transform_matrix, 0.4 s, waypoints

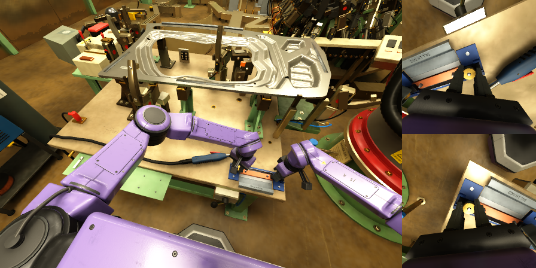R 462 -258 39, 0 0 -100, -59 81 0, 26. L 463 -74 38, 0 0 -100, 52 86 0, 26. Base. Head 14 53. Camera 122 18 705, 58 15 -80, 24 -97 0
right matrix: -0.810 -0.586 0.000 0.462 -0.586 0.810 0.000 -0.258 0.000 0.000 -1.000 0.039; gripper: 0.026
left matrix: -0.856 0.517 0.004 0.463 0.517 0.856 0.000 -0.074 -0.003 0.002 -1.000 0.038; gripper: 0.026
base: 0.000 0.000 0.000
head: 0.243 0.924

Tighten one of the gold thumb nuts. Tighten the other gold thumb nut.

right matrix: -0.819 -0.574 0.000 0.462 -0.574 0.819 0.000 -0.259 0.000 0.000 -1.000 0.039; gripper: 0.000
left matrix: -0.843 0.539 0.003 0.463 0.539 0.843 -0.001 -0.075 -0.003 0.001 -1.000 0.038; gripper: 0.000
